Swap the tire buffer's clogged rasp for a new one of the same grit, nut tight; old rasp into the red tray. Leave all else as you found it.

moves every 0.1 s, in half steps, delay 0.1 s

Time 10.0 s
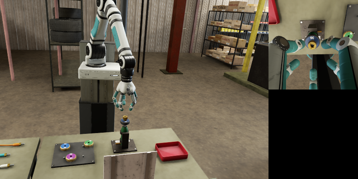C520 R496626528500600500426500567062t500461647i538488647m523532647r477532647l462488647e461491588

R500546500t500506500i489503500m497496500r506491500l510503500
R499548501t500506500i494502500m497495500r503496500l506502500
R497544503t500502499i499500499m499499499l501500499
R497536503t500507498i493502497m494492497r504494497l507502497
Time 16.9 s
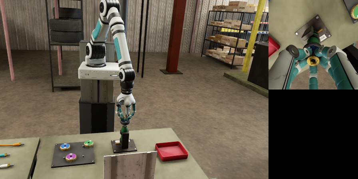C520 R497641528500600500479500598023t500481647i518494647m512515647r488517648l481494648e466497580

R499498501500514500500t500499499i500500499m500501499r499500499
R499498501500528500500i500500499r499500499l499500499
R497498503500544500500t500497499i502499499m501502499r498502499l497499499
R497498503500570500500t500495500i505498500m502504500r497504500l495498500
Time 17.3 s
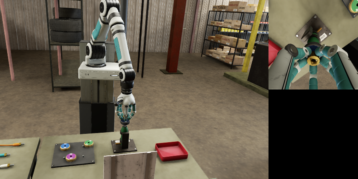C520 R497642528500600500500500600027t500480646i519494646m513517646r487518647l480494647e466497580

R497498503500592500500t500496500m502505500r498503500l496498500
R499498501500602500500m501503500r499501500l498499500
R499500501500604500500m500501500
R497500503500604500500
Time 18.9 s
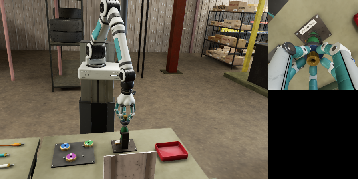C520 R497642528499600500498500400034t500476646i524492647m515520646r485520647l476492647e466497580

R499498501499604499500
R499498501499604499500
R497498503500604500500
R497498503500604500500
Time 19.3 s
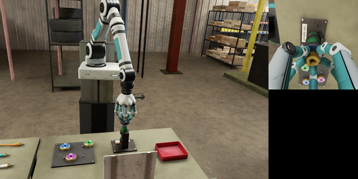C520 R497642528500600500427500432034t500476646i524492647m515520646r485520647l476492647e466497580

R499500501499604499500
R497500503499606499500
R497498503500606500500
R499498501500604500500
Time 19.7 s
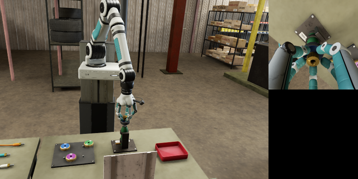C520 R497642528500600500400500506034t500476646i524492647m515520646r485520647l476492647e466497580

R499498501500600500500
R497498503500582500500
R497498503500560500500
R497498503499532499500
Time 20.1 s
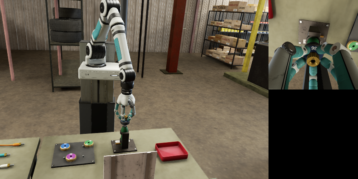C520 R497642528500600500423500564034t500476646i524492647m515520646r485520647l476492647e466497580

R499498501499510499500
R499498501500502500500
hold
R497498503
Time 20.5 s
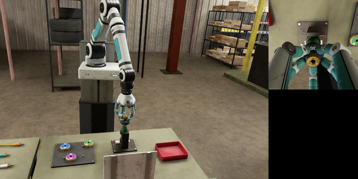C520 R497642528500600500426500567034t500476646i524492647m515520646r485520647l476492647e466497580

Rt500502500i498501500m499499500r501498500l502501500
R497498503500498500500t500505500i495502500m497496500r503496500l505502500
Rr503496500
R499498501500494500500t500505500i495502500m497496500r504496500l505502500
R499498501500490500500t500505500i494502500m497496500r504495500l506502500
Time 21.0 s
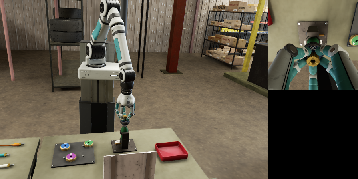C520 R497642528500600500424500565025t500480647i520494647m512517647r488517647l480494647e466497580

R497498503500482500500t500500499i494502500m499498500r501499500l501500500
R497498503500470500500t500503498i495501497m498496498r503496497l505501497
R497500503500454500500t500506496i490503494m495492495r506491494l510503494
R497500503500436500500t500509496i488504492m493490493r508489493l513505492
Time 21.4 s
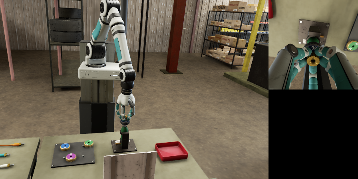C520 R497642528499600500411499546023t500481646i518494647m511516647r488516647l481494647e466497580

R497498503500418500500t500507497i490503494m495493495r506492495l510504494
R497496503500404500500t500508496i489504493m494491494r507491494l512505493
R497496503500398500500t500509496i487504493m493490494r508490493l513505493
R497496503500396500500r508489493l514505493
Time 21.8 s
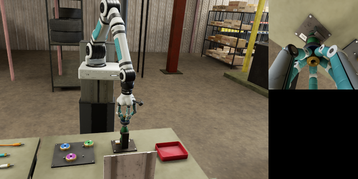C520 R497642528499600500402499478021t500481646i518494646m511515646r489515646l482494646e466497580

R497496503500396500500i486505493
R496496501500398500500t500509495i486505492m493489493
R496496501500398500500
R497496500500396500500
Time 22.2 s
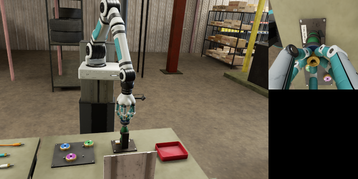C520 R497642528500600499447499415021t500482646i518494647m511515646r489515646l482494647e466497580

R497496500500396500500
R497496500500398500500
R499496501500398500500
R499496501500396500500
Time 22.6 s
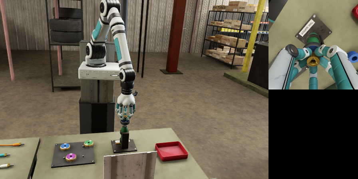C520 R497642528500600500523500403021t500482646i518494647m511515646r489515646l482494647e466497580

R497496500500396500500
R497496500500398500500
R499496501500398500500
R499496501500396500500
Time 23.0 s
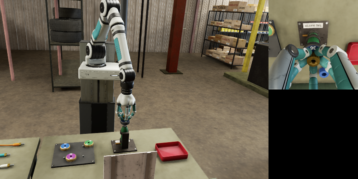C520 R497642528500600500586500448021t500482646i518494647m511515646r489515646l482494647e466497580

R499496501500396500500
R499496501500396500500
R497496503500396500500r507488493l513506492
R497496503500398500500
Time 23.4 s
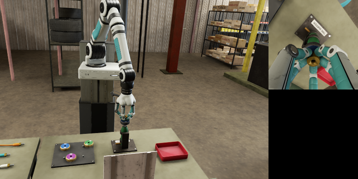C520 R497642528500600500597500525021t500482646i518494647m511515646r489515646l482494647e466497580

R499496501500398500500
R499496501500396500500
R497496503500396500500
R497496503500398500500
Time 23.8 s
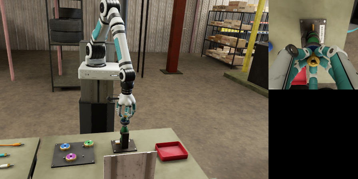C520 R497642528499600500550500587021t500482646i518494647m511515646r489515646l482494646e466497580

R497496503499398499500
R497496503499410499500
R497496503500428500500
R497496503500456500500
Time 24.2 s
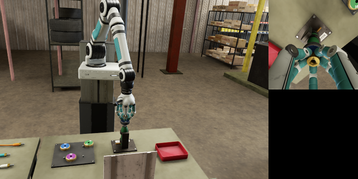C520 R497642528500600500485500599021t500482646i518494647m511515646r489515646l482494646e466497580

R497496503500484500500
hold
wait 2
R497496503500502500500t500508496i488505493m494491495r506490494l512504494
R497496503500504500500t500503499i495502498m498496498r503496498l505502498
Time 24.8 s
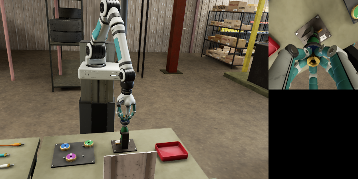C520 R497642528500600500478500598021t500482646i518494647m511515646r489515646l482494646e466497580

R497496503500508500500t500499500i501500500m500501500r499500500l499500500
R497496503500514500500
R497498503500528500500m500501500r499500500
R499498501500544500500t500500499i501500499m501501499r500501499l500500499
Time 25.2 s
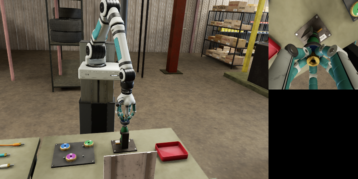C520 R497642528500600500487500599025t500480647i519493647m512517646r488516647l480494647e466497580

R499498501500570500500t500498499i502500499m502502499r499502499l498500499
R497498503500592500500t500496500i504499500m502502500r498503500l497499500
R497498503499602499500t500497500i503499500r498502500l497499500
R499498501499604499500
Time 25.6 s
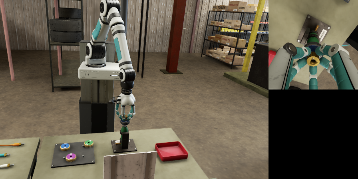C520 R497642528500600500544500590029t500477646i522493646m513518646r487518646l478493646e466497580

R499498501500604500500
R499498501500606500500m501501500
R499498501500606500500
R497498503500604500500
